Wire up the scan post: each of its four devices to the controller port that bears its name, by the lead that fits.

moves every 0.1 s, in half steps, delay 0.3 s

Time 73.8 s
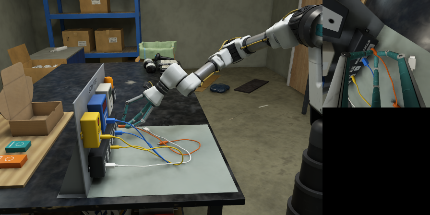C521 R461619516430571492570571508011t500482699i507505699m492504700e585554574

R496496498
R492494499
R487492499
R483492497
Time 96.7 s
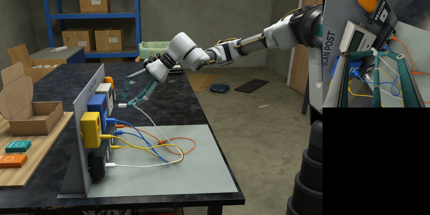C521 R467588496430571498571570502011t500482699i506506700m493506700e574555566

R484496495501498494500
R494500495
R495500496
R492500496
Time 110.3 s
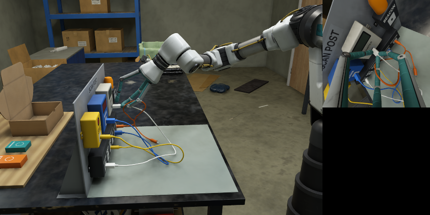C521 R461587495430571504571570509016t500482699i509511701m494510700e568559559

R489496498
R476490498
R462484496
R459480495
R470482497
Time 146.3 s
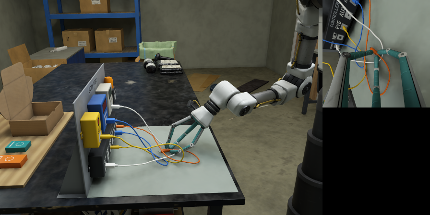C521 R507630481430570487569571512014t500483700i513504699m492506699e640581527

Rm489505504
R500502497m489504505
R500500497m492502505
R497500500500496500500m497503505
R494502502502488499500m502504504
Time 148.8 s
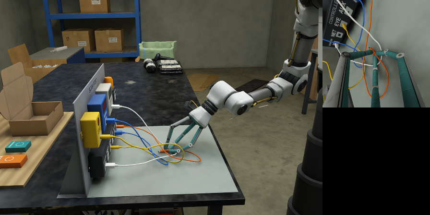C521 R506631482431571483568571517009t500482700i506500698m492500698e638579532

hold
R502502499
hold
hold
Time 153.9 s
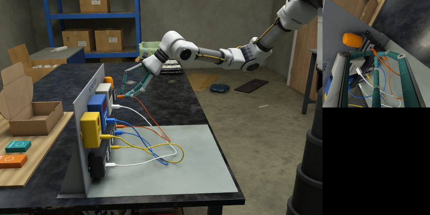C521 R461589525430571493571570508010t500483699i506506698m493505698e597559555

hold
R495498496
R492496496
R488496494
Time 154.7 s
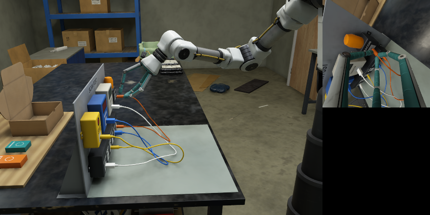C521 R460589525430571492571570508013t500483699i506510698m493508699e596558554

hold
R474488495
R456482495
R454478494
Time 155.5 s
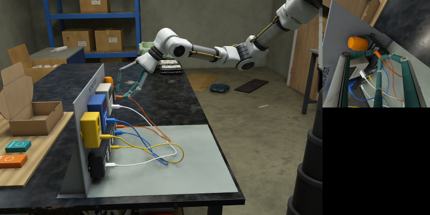C521 R456587524431572492572569508030t500483699i503524698m491521699e591557553

Ri487478494m521492491
Ri488484495m516499494
R498498504
hold
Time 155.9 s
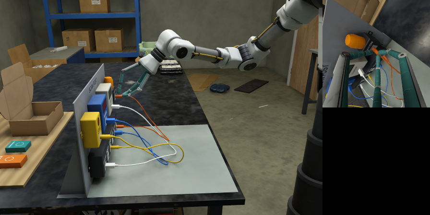C521 R459588524431572492571570507013t500482699i513506700m500507696e594558553

Ri499503499m493504500
R497496502i499506498m488508500
Ri500508498m487509499
Rm487510499
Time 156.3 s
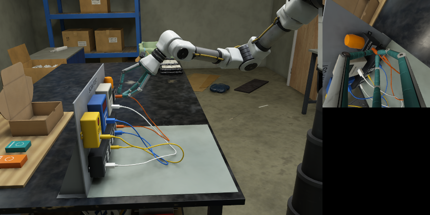C521 R459589524430571492571570507011t500482699i512504700m498506697e595558554

Ri501500501m498500501
Ri501496501m503494503
Ri500495501m506491503
hold
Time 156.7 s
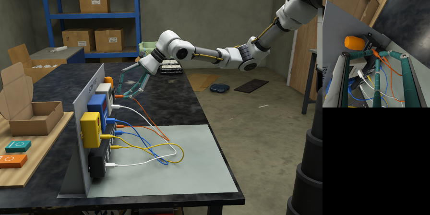C521 R458588525430571492571570507025t500482699i511512698m483516696e595558554

hold
hold
R520478500t500514501i500499469m500499469
R541458502i502501452m498500452
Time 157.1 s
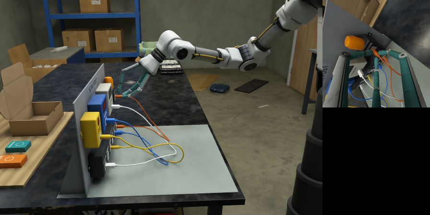C521 R458588525430571492570571508017t500482699i511507699m489507699e595558554

R574442505t500513501i504502454m496502454
R597438503t500507499e566482549
R611444493501502494500i503502491m497502491e566482546
R616452479500504490500e556484536
R611456458501506484500t500501500e531486525
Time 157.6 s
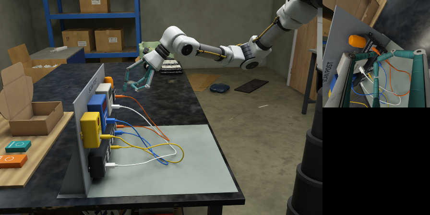C521 R464583525430571493570571507006t500496700i511506655m490506655e599556558

R606458442500506480500e506490511
R599456429502508479500e480496497
R593458424502508479500e466500488
R577464433501506482500e465502483
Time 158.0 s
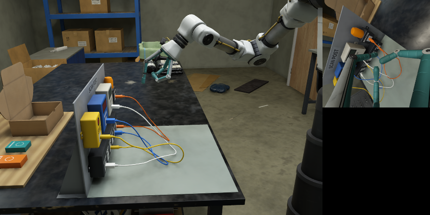C521 R484574523433574494573568506008t500500699i513508646m487508646e609554564

R561470448502504486500e471502484
R536482468e484502492
hold
R505496494
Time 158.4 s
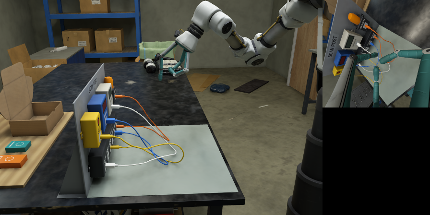C521 R501568511441581497581559503008t500500700i514508646m487508646e605554562

hold
hold
hold
hold
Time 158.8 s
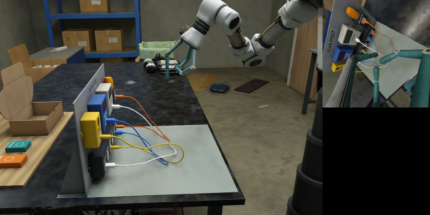C521 R505566508444583498583556503008t500500700i514508646m487508646e602555561

R500498497
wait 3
R502498496t500487499i491494506m509494506
Rt500480503
Rt500479503i493496507m507496507
Rt500476503i500501508m500500508
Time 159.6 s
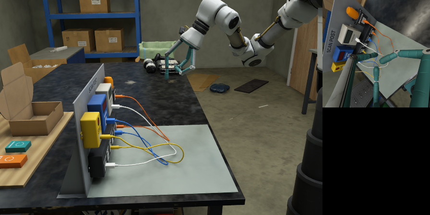C521 R505566508444583498583556503008t500500700i513508646m487508646e602555561

Rt500479501i502503509m498502509
Rt500479500i504503509m496502509
Rt500480498i505502509m495503509
Rt500480497i505502509m495503509
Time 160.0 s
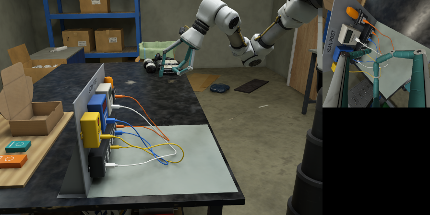C521 R505566507444583498583556503017t500471703i507504657m493504657e602555561

Rt500483497i505503508m495503508
Ri505503508m494503508
Ri506504508m494503508
Ri506504508m494504508
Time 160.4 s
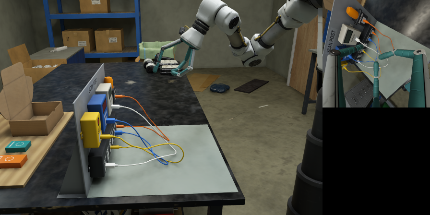C521 R505566507444583498583556503044t500444700i513507669m487507669e602555561

Ri507504507m494504507
Ri507504507m493504507
Ri507504507m493504507
Ri507504506m493504506
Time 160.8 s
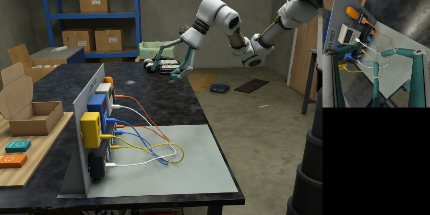C521 R505566507444583498583556503060t500438699i520512679m480512679e602555561

Ri508504506m492505506
Ri508505506m492505506
Ri508505505m492505505
Ri509505505m492505505
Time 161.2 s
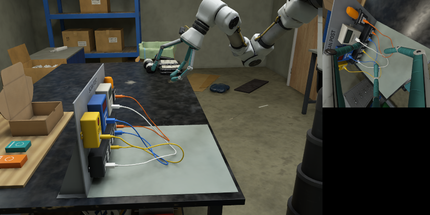C521 R505566507444583498583556503074t500438699i530517687m471517687e602555561

Ri509505504m491505504
Ri509505504m491505504
Ri509505503m491505504
Ri509505503m491505503
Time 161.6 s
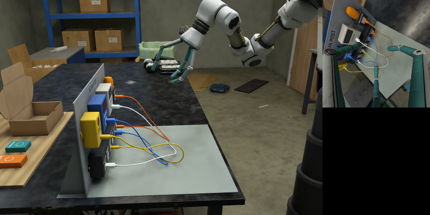C521 R505566507444583498583556503091t500438699i541524694m460523694e602555561

Rm493504502
hold
hold
hold
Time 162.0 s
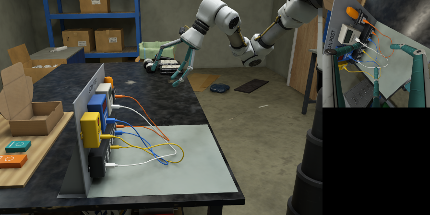C521 R505566507444583498583556503105t500438699i549528698m451529698e602555561

done
